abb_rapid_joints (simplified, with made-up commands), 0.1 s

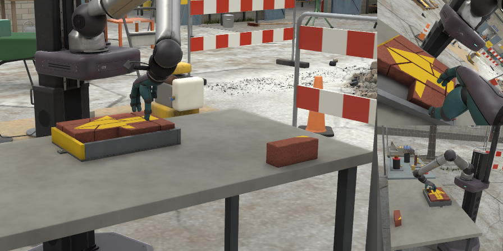R joints -8 63 -44 84 -149 -95 -22, 412 -132 912, -14 5 -99, -91 40 15, 57, tips 15 11 125, 23 83 126, 7 83 125, -10 40 66, -22 39 59. Torso joints 735. Base. Camera 1632 -1463 1340, -60 76 -25, 79 62 0
MoveAbsJ [-8.2,63.0,-44.0,84.3,-149.1,-95.2,-21.5], v10, fine, tool0;
g_MoveTo 57.2;
Set_thumb [14.9,10.5,124.7];
Set_index [23.4,82.6,125.6];
Set_middle [6.7,82.8,125.4];
Set_ring [-9.7,40.2,65.7];
Set_little [-21.6,39.2,59.5];
Set_torso [734.7];
Set_base [0.0,0.0,0.0];

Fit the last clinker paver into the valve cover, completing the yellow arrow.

MoveAbsJ [-4.5,61.4,-45.4,85.9,-140.5,-97.8,-12.2], v150, fine, tool0;
g_MoveTo 57.3;
Set_thumb [15.0,10.1,124.7];
Set_index [23.3,82.9,125.6];
Set_middle [6.6,83.0,125.4];
Set_ring [-9.7,40.1,65.5];
Set_little [-21.4,39.2,59.2];
Set_base [-0.1,0.0,0.0];
